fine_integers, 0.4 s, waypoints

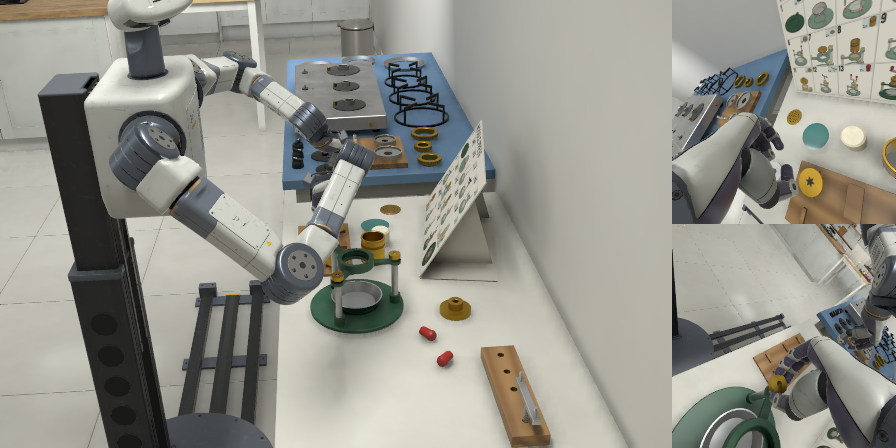R 394 65 193, 0 0 -100, -48 88 0, 19, tips 15 28 124, 23 63 125, 6 60 125, -10 43 56, -22 42 51. L 441 356 171, -1 0 -100, -70 -72 0, 12, tips 17 -28 107, 17 -66 108, 7 -44 74, -10 -40 66, -21 -39 59. Base. Camera 390 -1559 1047, 1 89 -47, 100 -4 -4
39410,6513,19274,7786,-30424,2,1861,1508,2772,12421,2335,6290,12525,610,5976,12504,-977,4323,5574,-2175,4153,5073,44119,35554,17145,29092,-11838,-89,1194,1719,-2791,10668,1734,-6593,10778,662,-4377,7399,-962,-4026,6571,-2145,-3930,5937,0,0,0

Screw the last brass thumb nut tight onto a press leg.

40603,8259,16783,8508,-30306,-53,395,1593,3861,12111,2247,5566,12238,611,5574,12304,-987,4348,5557,-2140,4154,5073,44098,35524,17172,29082,-11842,-72,1185,1722,-2782,10669,1770,-6612,10777,660,-4381,7413,-965,-4020,6555,-2104,-3935,5863,-2,-8,-3
